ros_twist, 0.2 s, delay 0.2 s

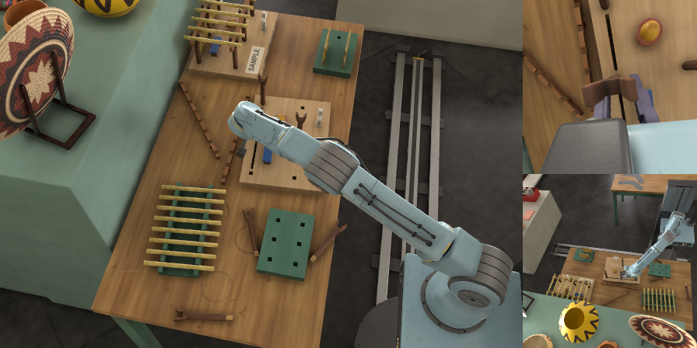R 655 -420 101, 3 -57 -82, -100 -6 0, 26. Base. Camera 453 476 1294, 10 -52 -85, -98 -19 0

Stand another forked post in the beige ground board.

twist: {linear: {x: -0.009, y: 0.086, z: 0.092}, angular: {x: 0.13, y: 0.03, z: 0.00}}
gripper: {position: 0.026}
cmd_vel: {linear: {x: 0.000, y: 0.000}, angular: {z: 0.00}}
